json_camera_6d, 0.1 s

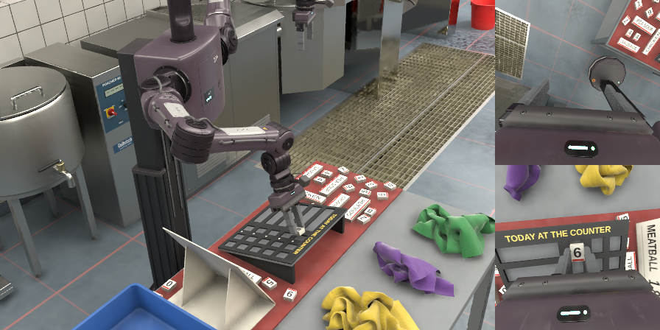R 142 180 1645, 30 93 22, -64 37 -68, 25. L 213 -454 2102, 6 85 53, -35 51 -79, 110. Base. Camera 1145, -6 -85 -53
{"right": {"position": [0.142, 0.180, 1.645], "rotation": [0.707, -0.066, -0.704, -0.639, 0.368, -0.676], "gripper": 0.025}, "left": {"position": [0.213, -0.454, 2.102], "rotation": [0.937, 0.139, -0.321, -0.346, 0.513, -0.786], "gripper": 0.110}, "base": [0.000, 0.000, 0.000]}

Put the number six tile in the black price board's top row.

{"right": {"position": [0.142, 0.180, 1.643], "rotation": [0.708, -0.066, -0.704, -0.638, 0.367, -0.676], "gripper": 0.016}, "left": {"position": [0.213, -0.454, 2.102], "rotation": [0.937, 0.139, -0.322, -0.346, 0.513, -0.785], "gripper": 0.110}, "base": [0.000, 0.000, 0.000]}
